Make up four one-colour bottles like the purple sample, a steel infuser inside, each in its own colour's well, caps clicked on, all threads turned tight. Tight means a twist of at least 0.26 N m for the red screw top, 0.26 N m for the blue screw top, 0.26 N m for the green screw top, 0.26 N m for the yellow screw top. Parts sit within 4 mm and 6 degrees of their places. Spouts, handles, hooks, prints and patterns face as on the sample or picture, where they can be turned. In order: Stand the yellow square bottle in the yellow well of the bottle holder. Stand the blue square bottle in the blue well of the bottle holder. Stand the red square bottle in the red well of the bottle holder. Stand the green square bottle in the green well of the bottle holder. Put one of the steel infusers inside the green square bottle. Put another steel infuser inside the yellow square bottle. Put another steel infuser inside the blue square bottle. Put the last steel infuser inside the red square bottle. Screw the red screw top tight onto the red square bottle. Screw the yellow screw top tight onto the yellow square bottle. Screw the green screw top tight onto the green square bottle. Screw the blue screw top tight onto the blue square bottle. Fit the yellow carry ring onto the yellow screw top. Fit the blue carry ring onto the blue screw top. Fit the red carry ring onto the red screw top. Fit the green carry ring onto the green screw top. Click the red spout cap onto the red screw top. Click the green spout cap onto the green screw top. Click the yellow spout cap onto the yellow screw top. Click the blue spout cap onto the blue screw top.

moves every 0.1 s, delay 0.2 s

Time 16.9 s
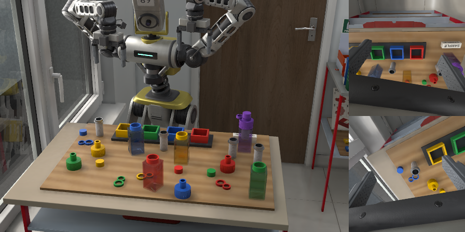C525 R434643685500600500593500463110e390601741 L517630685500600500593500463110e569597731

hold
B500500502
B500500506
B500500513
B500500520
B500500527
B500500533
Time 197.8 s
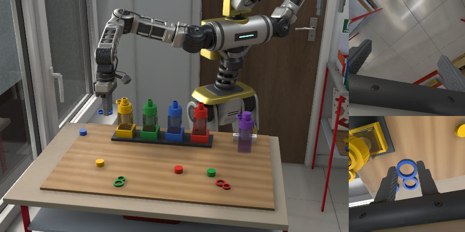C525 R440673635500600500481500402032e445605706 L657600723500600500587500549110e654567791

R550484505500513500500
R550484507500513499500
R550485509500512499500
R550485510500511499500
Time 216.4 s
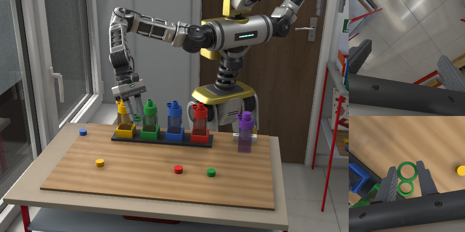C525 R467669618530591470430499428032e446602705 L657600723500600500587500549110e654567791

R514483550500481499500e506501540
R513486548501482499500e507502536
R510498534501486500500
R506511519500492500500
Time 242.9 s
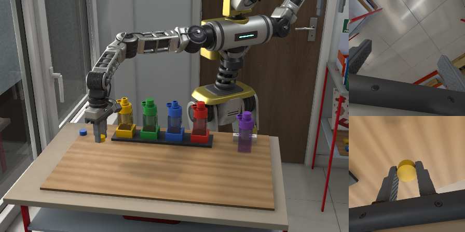C525 R435683605499600500462499407028e452620673 L657600723500600500587500549110e654567791

R517477549501501499500
R517478550
R517478549
R517478549
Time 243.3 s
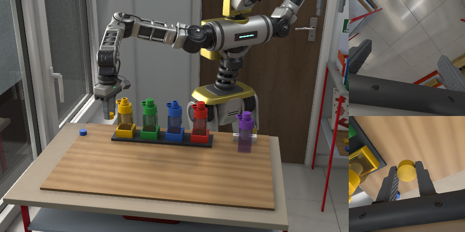C525 R441671626499600500462499408028e446606694 L657600723500600500587500549110e654567791

R517479549e507486550
R516483547500501499500
R511497534
R507510519
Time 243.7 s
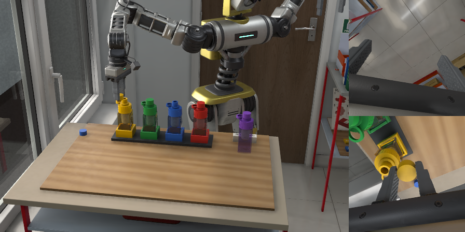C525 R448661647499600499462499408028e448597716 L657600723500600500587500549110e654567791

R503512507
R501506502
hold
hold
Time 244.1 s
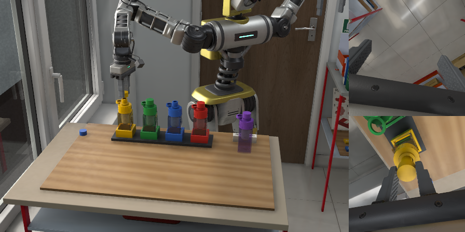C525 R450664654500600500461500408028e450595726 L657600723500600500587500549110e654567791

R499503500
R499506500
R500507500
R500506500
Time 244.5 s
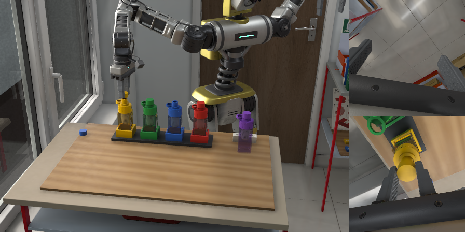C525 R450665655500600500461500408028e450596726 L657600723500600500587500549110e654567791

hold
hold
hold
R501504500
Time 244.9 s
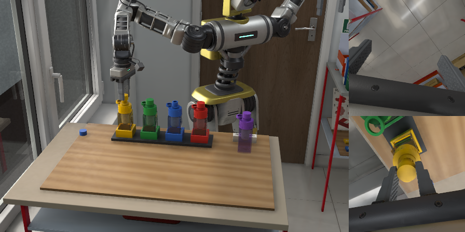C525 R450667655500600500461500408028e449596725 L657600723500600500587500549110e654567791

R500508500
R500509500
R500509500
R500507500
R500507500
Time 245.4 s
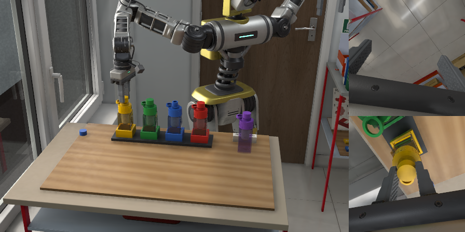C525 R450669655500600500461500408028e449597725 L657600723500600500587500549110e654567791

hold
R500507500
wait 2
R500504500
R500502500500500500511
R500501500
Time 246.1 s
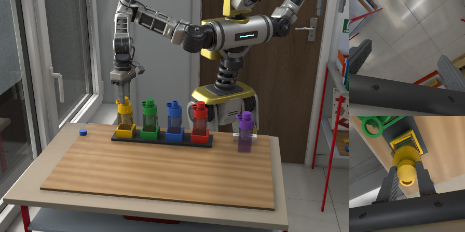C525 R450670655500600500461500408028e449597724 L657600723500600500587500549110e654567791

hold
R500499500
R500497500
R499487500
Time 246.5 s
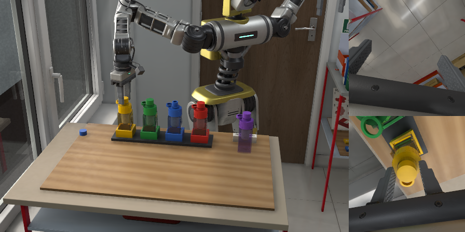C525 R450670655500600500461500408039e449597724 L657600723500600500587500549110e654567791

R496478500
R481483502
R464497504500499500506
R455511506e495512500
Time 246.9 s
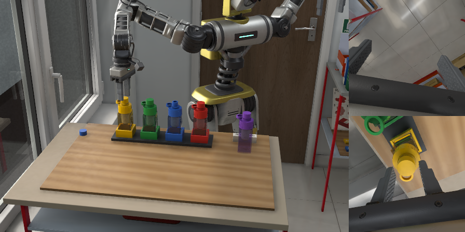C525 R450665655500600500461500408039e450595726 L657600723500600500587500549110e654567791

R453519506
R453523506
R453524506500499500500
R456526506
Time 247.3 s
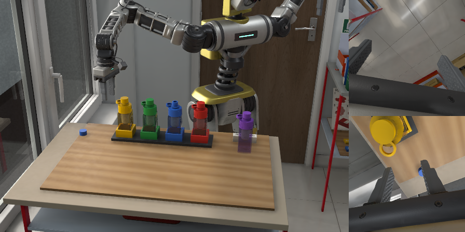C525 R432668657500600500461500408045e448599726 L657600723500600500587500549110e654567791

R460530505
R468536504
R478539502
R488535501e496519492
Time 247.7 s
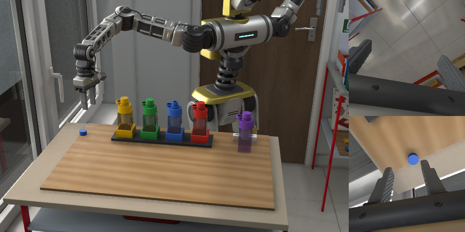C525 R413679659501600500462500407045e445606720 L657600723500600500587500549110e654567791

R495527500
R499514500
R499504500
hold
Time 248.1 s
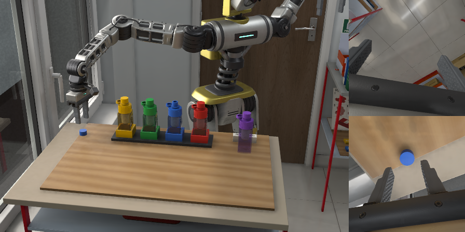C525 R407693659501600500462500407045e443614716 L657600723500600500587500549110e654567791

hold
R501507500
R501515500
R500521500
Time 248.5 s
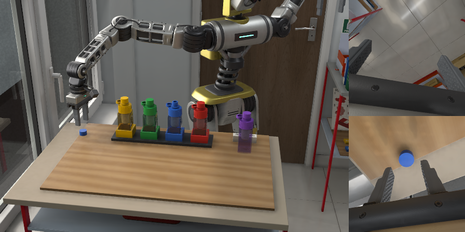C525 R406695659500600500462500407045e443614716 L657600723500600500587500549110e654567791

R500523500
R500520500
R500514500
R500507500
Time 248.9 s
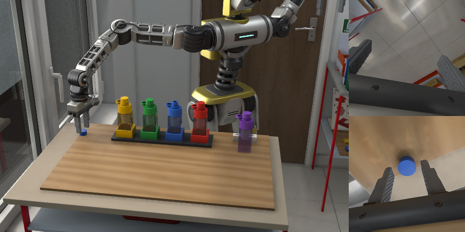C525 R406705659500600500462500407045e443617714 L657600723500600500587500549110e654567791

hold
hold
R500500500500500500473
hold
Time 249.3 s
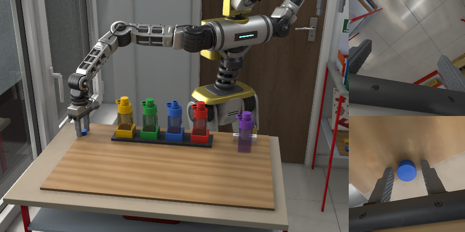C525 R407707659500600500462500407045e442619712 L657600723500600500587500549110e654567791

hold
hold
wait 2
R500487500
R500473500
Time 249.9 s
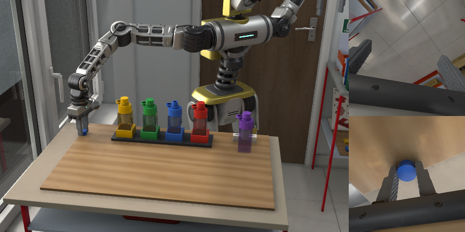C525 R406707659500600500462500407028e442619712 L657600723500600500587500549110e654567791

R500460501e502484510
R500452500e503483511
R500449500e504483511
R501449500
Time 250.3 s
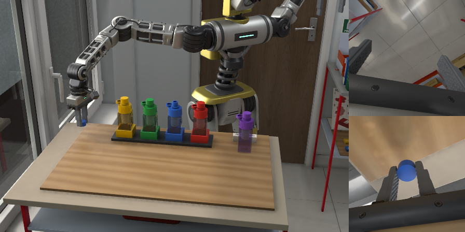C525 R406694659500600500462500407028e443614715 L657600723500600500587500549110e654567791

R507449499
R514452498
R526460496
R538471494
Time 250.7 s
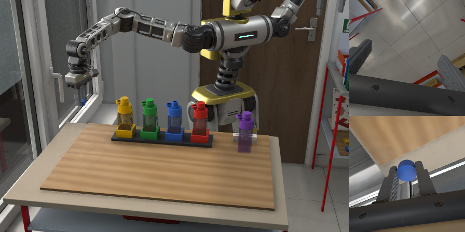C525 R408672659500600500462500407028e445606719 L657600723500600500587500549110e654567791

R546483493
R550492493e505492509
R551497492
R551499492
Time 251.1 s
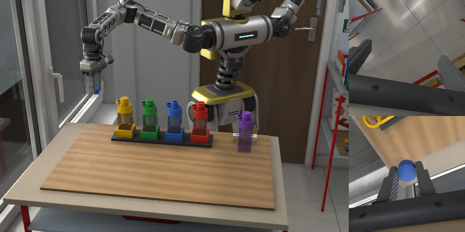C525 R425661657500600500462500407028e448598724 L657600723500600500587500549110e654567791

R552499492
R552498493500501500500
R552498493
R551498492
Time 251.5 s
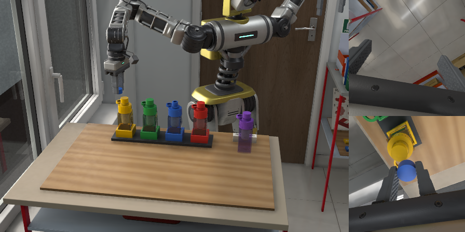C525 R448660654500600500462500407028e450595726 L657600723500600500587500549110e654567791

R551498492
R551498492e496501479
R552498492
R551498492500501499500
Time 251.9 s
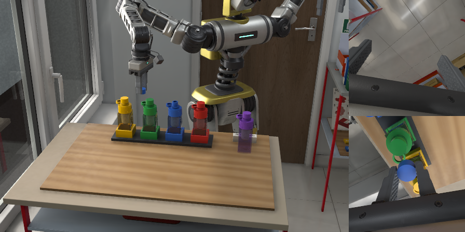C525 R470659651499600500462500408028e450591721 L657600723500600500587500549110e654567791

R550501493
R547504493
R532511495
R515516497
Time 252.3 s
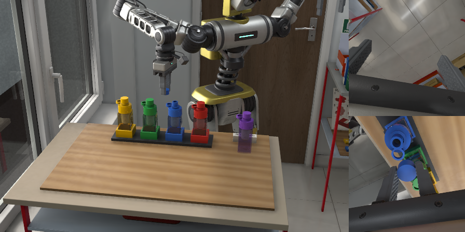C525 R490659649499600500461500408028e449592707 L657600723500600500587500549110e654567791

R505512499
R501506500
hold
R500500500
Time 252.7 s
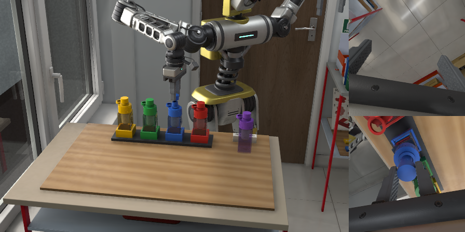C525 R499664648500600500461500408028e449594698 L657600723500600500587500549110e654567791

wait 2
R500503500
R500505500
R500507500
R500506500
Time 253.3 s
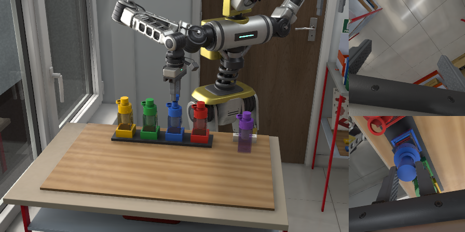C525 R499664648500600500461500408028e449595698 L657600723500600500587500549110e654567791

R500504500
hold
hold
hold
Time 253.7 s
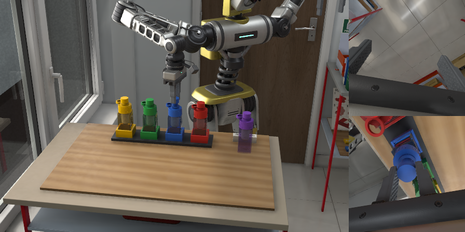C525 R499667648500600500461500408028e449595697 L657600723500600500587500549110e654567791

R500503500
R500507500
R500509500
R500509500
R500507500
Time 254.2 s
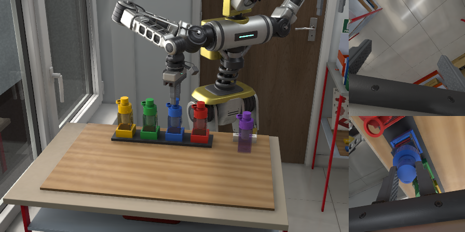C525 R499668648500600500461500408028e449595697 L657600723500600500587500549110e654567791

R499508500
R499509500
hold
hold
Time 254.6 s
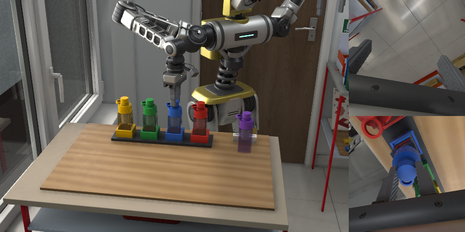C525 R499670648500600500461500408028e449595696 L657600723500600500587500549110e654567791

R500504500
R500500500500500500512
hold
hold
R500499500
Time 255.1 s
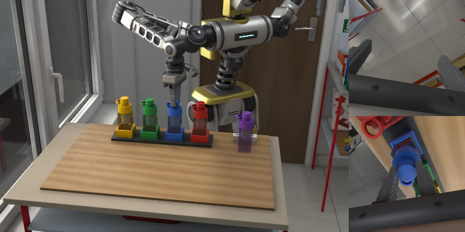C525 R499670648500600500461500408037e449595696 L657600723500600500587500549110e654567791

R500497500500500500540
R499485500
R499471500
R500458500
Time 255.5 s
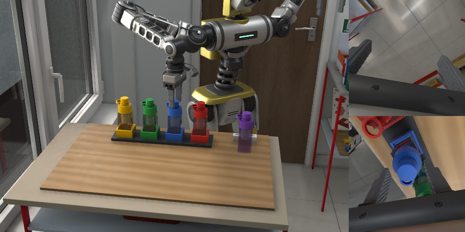C525 R499669648500600500461500408070e449595697 L657600723500600500587500549110e654567791

R501451500
R500457500
R500469500
R500484500
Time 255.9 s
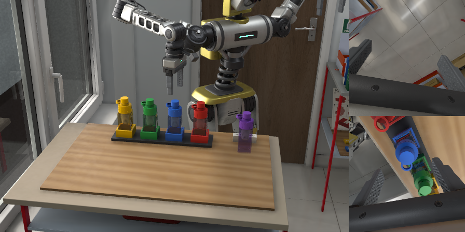C525 R499653648500600499461500408080e449593701 L657600723500600500587500549110e654567791

R500495500
hold
hold
hold
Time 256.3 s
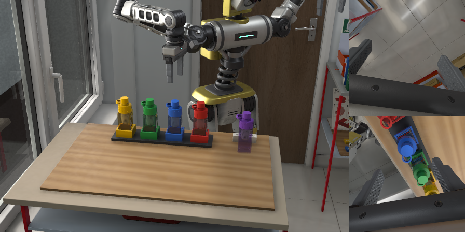C525 R499644648500600500461500408080e450592701 L657600723500600500587500549110e654567791

hold
hold
hold
hold
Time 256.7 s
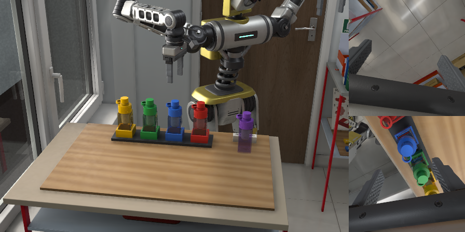C525 R499644648500600500461500408080e450592701 L657600723500600500587500549110e654567791

hold
hold
